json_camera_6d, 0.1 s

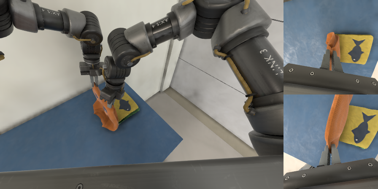R -147 47 495, -31 67 67, 36 -57 74, 7. L -258 -56 574, -19 76 63, 90 -13 42, 7. Base. Head -3 53. Camera 1446, 0 -61 -80
{"right": {"position": [-0.147, 0.047, 0.495], "rotation": [-0.880, -0.470, 0.069, 0.362, -0.570, 0.738], "gripper": 0.007}, "left": {"position": [-0.258, -0.056, 0.574], "rotation": [-0.400, -0.643, 0.653, 0.897, -0.127, 0.424], "gripper": 0.007}, "base": [0.000, 0.000, 0.000], "head": [-0.052, 0.919]}

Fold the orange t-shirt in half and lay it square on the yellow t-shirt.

{"right": {"position": [-0.161, 0.046, 0.477], "rotation": [-0.877, -0.480, 0.020, 0.332, -0.576, 0.747], "gripper": 0.007}, "left": {"position": [-0.271, -0.057, 0.556], "rotation": [-0.383, -0.622, 0.683, 0.904, -0.102, 0.414], "gripper": 0.006}, "base": [0.000, 0.000, 0.000], "head": [-0.052, 0.919]}
